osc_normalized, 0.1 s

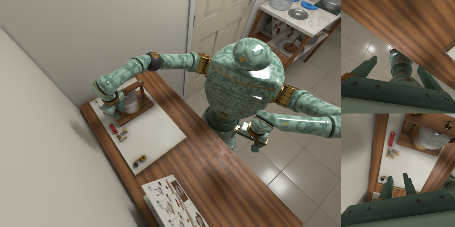R 597 -438 277, 0 0 -100, -99 -11 0, 28. L 400 141 212, -1 0 -100, 1 -100 0, 110. Base. Camera 823 -5 1004, -42 -26 -87, -50 87 -2

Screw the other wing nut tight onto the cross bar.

[0.000, 0.000, 0.000, 0.000, 0.000, 0.000, 0.50, 0.000, 0.000, 0.000, 0.000, 0.000, 0.000, -1.00, 0.024, 0.056, 0.000]
